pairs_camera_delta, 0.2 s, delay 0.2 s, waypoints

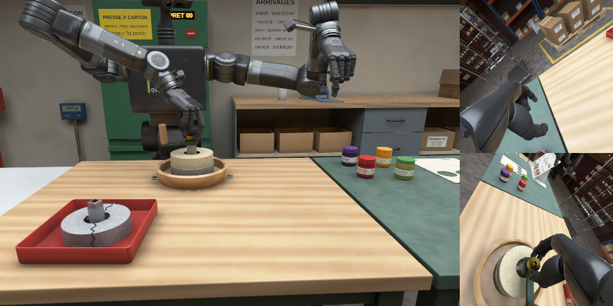R -117 -57 892, 0 96 27, 90 12 -42, 23, tips 15 28 124, 24 65 126, 6 66 126, -10 43 56, -22 42 51. L 258 -163 774, 0 96 27, -11 -27 96, 33, tips 15 -13 124, 15 -80 125, 6 -43 74, -10 -41 66, -21 -39 60. Camera 326, 0 -96 -27

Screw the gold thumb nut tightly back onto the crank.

R: position x=+0 y=+1 z=+0 rotation rx=+0.1 ry=+25.5 rz=+7.2 grip=-14 thumb thumb_x=+3 thumb_y=+20 thumb_z=-6 index index_x=-2 index_y=-9 index_z=-3 middle middle_x=+0 middle_y=-10 middle_z=-4 ring ring_x=+0 ring_y=+0 ring_z=+0 little little_x=+0 little_y=+0 little_z=+0 | L: position x=+1 y=+0 z=+0 rotation rx=+0.4 ry=+0.3 rz=+0.2 grip=+1 thumb thumb_x=+0 thumb_y=+1 thumb_z=+0 index index_x=+0 index_y=+0 index_z=+0 middle middle_x=+0 middle_y=-1 middle_z=-1 ring ring_x=+0 ring_y=+0 ring_z=-1 little little_x=+0 little_y=+0 little_z=-1
